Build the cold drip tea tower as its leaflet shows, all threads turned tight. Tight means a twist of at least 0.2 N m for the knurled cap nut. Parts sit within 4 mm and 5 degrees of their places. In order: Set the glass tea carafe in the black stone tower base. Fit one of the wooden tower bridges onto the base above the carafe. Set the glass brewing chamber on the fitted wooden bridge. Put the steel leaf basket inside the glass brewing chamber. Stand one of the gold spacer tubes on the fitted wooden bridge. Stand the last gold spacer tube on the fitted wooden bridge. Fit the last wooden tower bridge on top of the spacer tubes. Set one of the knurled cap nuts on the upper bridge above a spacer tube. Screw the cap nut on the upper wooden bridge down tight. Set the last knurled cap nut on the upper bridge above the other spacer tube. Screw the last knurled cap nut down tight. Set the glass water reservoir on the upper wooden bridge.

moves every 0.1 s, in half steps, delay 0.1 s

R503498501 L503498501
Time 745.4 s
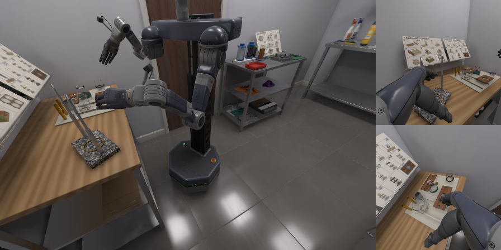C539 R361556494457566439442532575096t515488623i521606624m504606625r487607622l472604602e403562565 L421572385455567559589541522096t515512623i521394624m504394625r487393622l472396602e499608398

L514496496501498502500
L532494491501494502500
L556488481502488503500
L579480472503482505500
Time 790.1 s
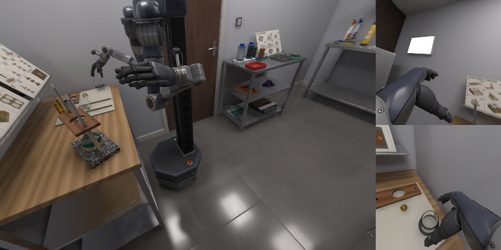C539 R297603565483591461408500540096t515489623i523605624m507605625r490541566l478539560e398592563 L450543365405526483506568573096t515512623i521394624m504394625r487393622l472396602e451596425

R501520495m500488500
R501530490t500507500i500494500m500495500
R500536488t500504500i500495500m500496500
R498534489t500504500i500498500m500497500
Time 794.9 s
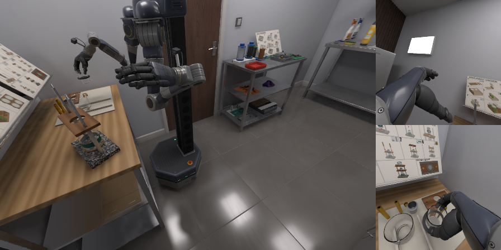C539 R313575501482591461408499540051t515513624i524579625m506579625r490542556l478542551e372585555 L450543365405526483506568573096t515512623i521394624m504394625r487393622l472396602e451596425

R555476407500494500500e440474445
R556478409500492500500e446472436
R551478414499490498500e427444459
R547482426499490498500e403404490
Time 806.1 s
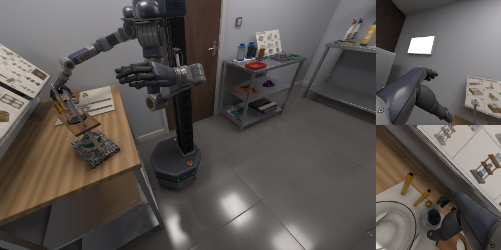C539 R277613480500600500419500441068t515506625i524590626m506588625r490540566l479539559e340544561 L450544365405526483506568573096t515512623i521394624m504394625r487393622l472396602e451596425

R504514502t500506500i500498500m500496500
Rt500500499m501500500
Rt500504500i500498500m500498500
Rt500497500i500500499m500502500
Rt500504500i500498500m500496500
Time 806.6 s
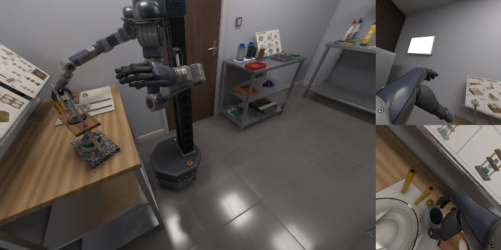C539 R278615480500600500419500441063t515509624i524587626m506586625r490540566l479539559e341545560 L450543365405526483506568573096t515512623i521394624m504394625r487393622l472396602e451596425

Rt500504500i500495500m500495500
hold
Rt500504500i500495500m500495500
Rt500504500i500495500m500495500
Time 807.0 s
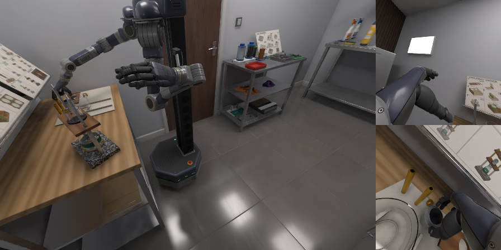C539 R278615480500600500419500441054t515513624i524582626m506581625r490540566l479539559e341545560 L450543365405526483506568573096t515512623i521394624m504394625r487393622l472396602e451596425

Ri500495500m500495500
Rt500504500i500495500m500495500
Rt499504500i500495500m500495500
Rt499499500i500495500m500500499
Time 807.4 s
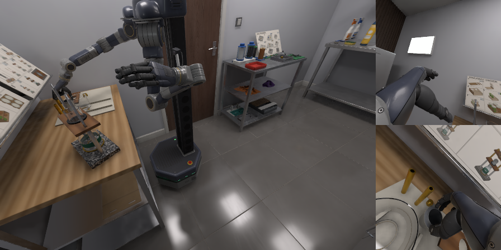C539 R278614480500600500419500441045t515516625i523575626m506577626r490540566l479539559e341545560 L450543365405526483506568573096t515512623i521394624m504394625r487393622l472396602e451596425

Ri500495500m500500499
Rt500499500i500494500
Rt501507499i500498499m500497499
Rt501514498i500497499m500494499r500500498l500501498
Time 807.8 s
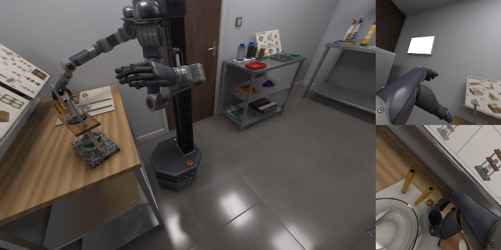C539 R278614480500600500419500441045t515514625i524572626m506576625r490540566l479539559e341545560 L450543365405526483506568573096t515512623i521394624m504394625r487393622l472396602e451596425

Rt502518497i499495498m500493498r500500497l501500497
Rt501514498i499491498m500495499l501501497
R502490499t501513498i499489498m500494499r500500497l501501497
R502482499r500500497
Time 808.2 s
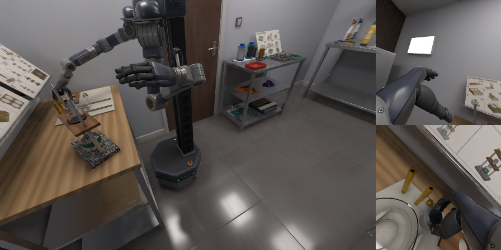C539 R278614480500600500419500441041t515518624i524575625m506573624r490540562l479540556e341545560 L450543365405526483506568573096t515512623i521394624m504394625r487393622l472396602e451596425

R501480502m500495499r500500497l500500498
R501480502t502514498i498489498r500500497l500500498
hold
Rr499501498l500501498
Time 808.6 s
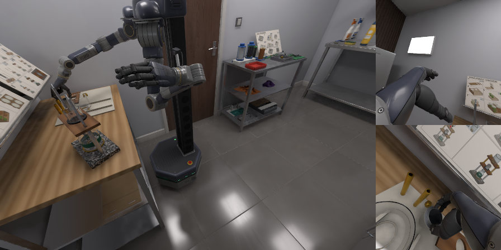C539 R278610480500600500419500441041t515518624i524574626m506572624r491540559l479540553e340544561 L450543365405526483506568573096t515512623i521394624m504394625r487393622l472396602e451596425

hold
R503498501
R504494502r500501499l500501499
R502478508
R503456512
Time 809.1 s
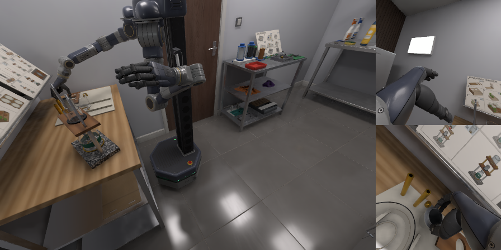C539 R278609481500600500419500441041t515518624i524574626m506572624r490541557l478542551e340543562 L450544365405526483506568573096t515512623i521394624m504394625r487393622l472396602e451596425

R510428517r500501499e500462523
R518408519e501450530
R535400512e502444531
R550404503e503448524
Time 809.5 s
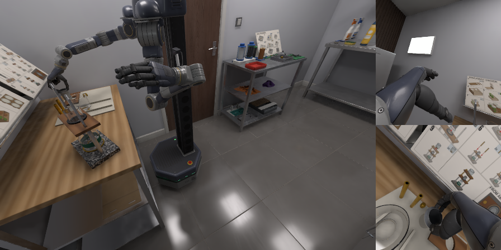C539 R282590484500600499419499441041t515518624i524574626m506572624r490542556l478542551e341533569 L450544365405526483506568573096t515512623i521394624m504394625r487393622l472396602e451596425

R562410491502496499500e503450517
R569416480500490500500e502452511
R578426470499486498500 Le499500503
R583434463501484497500
